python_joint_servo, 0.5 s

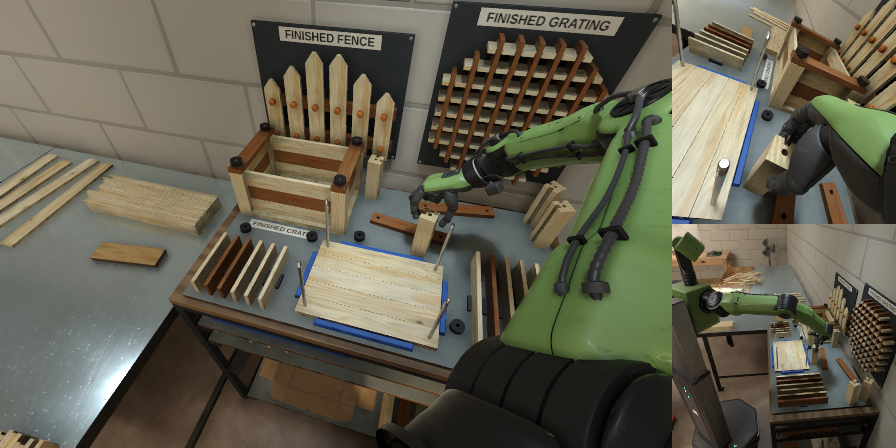R joints -52 106 70 41 91, 424 -538 984, -6 12 -99, 91 40 0, 47, tips 15 16 124, 23 78 125, 6 78 125, -10 40 66. Torso joints 778. Base. Head -35 47. Camera 115 -46 1534, 56 -39 -73, -58 -82 0
arm.servo_j([-0.902, 1.845, 1.216, 0.718, 1.594])
arm.gripper.move(0.047)
arm.move_thumb(0.015, 0.016, 0.124)
arm.move_index(0.023, 0.078, 0.125)
arm.move_middle(0.006, 0.078, 0.125)
arm.move_ring(-0.010, 0.040, 0.066)
torso.move(0.778)
base.move(0.000, 0.000, 0.000)
head.move(-0.614, 0.819)

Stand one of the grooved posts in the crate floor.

arm.servo_j([-0.902, 1.845, 1.215, 0.720, 1.595])
arm.gripper.move(0.033)
arm.move_thumb(0.015, 0.023, 0.124)
arm.move_index(0.023, 0.068, 0.125)
arm.move_middle(0.006, 0.071, 0.125)
